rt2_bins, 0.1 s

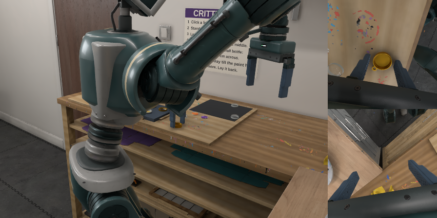R 325 -261 302, 0 0 -100, 0 100 0, 110. L 309 192 30, 0 0 -100, -92 -39 0, 53. Base. Camera -229 -824 500, 40 85 -34, 91 -42 2

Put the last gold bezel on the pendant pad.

0 128 128 128 128 128 128 0 128 128 128 128 128 128 169 128 128 128
